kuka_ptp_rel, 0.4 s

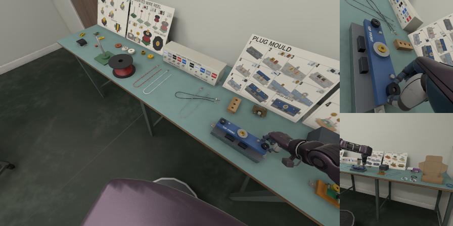R joints 40 75 -63 113 63 -38 12, 440 -267 73, 0 0 -100, 87 49 0, 11, tips 9 23 104, 13 55 105, 6 38 53, -9 36 47, -18 35 43. Torso joints 692. Base. Camera 115 25 600, 51 22 -83, 40 -92 0

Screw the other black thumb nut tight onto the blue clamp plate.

PTP_REL {A1 -7.47, A2 -1.51, A3 7.26, A4 5.06, A5 -18.12, A6 -7.87, A7 26.20}
GRIP(0.0)
SET_index({index_x -1.0, index_y 0.5, index_z 0.9})
